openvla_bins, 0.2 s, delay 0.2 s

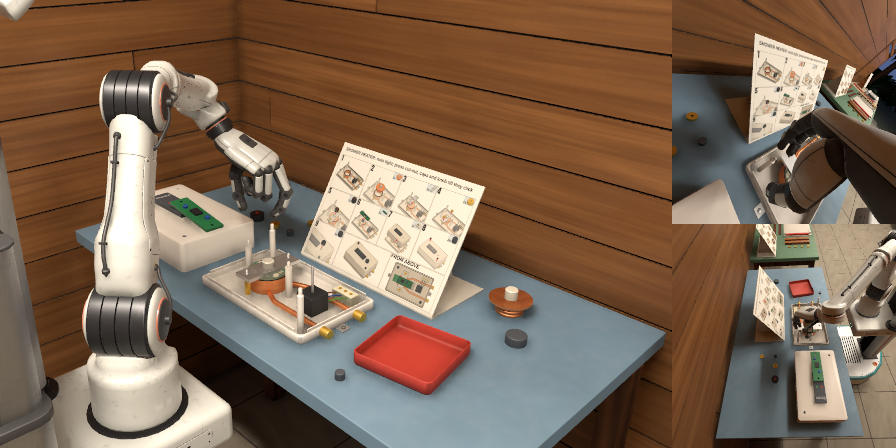R -181 -44 1647, -1 90 43, 96 13 -23, 63, tips 21 25 176, 34 108 178, 9 109 178, -14 57 94, -30 55 85. Base. Camera 787, 2 -91 -41

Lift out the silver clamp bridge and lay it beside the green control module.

125 146 92 127 162 143 117 128 128 128 128 128 128 128 128 128 128 128 128 128 128 128 128 128 128
